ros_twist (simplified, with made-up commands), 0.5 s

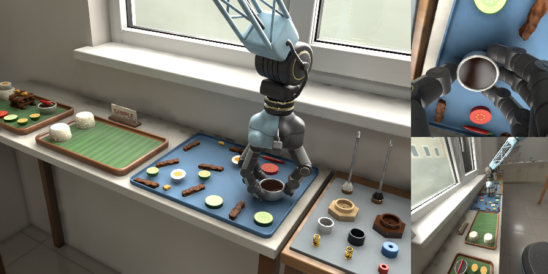R 680 -483 836, 0 0 -100, -26 97 0, 50, tips 0 -39 176, 30 18 178, 0 34 178, -30 14 179. Camera -68 -688 1336, 80 39 -45, 45 -89 2

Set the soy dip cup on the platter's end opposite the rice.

twist: {linear: {x: 0.010, y: 0.084, z: 0.048}, angular: {x: 0.00, y: -0.01, z: 0.05}}
gripper: {position: 0.035}
thumb: {thumb_x: 0.000, thumb_y: -0.002, thumb_z: 0.002}
index: {index_x: 0.000, index_y: 0.000, index_z: 0.000}
middle: {middle_x: 0.000, middle_y: 0.000, middle_z: 0.000}
ring: {ring_x: 0.000, ring_y: 0.000, ring_z: 0.000}
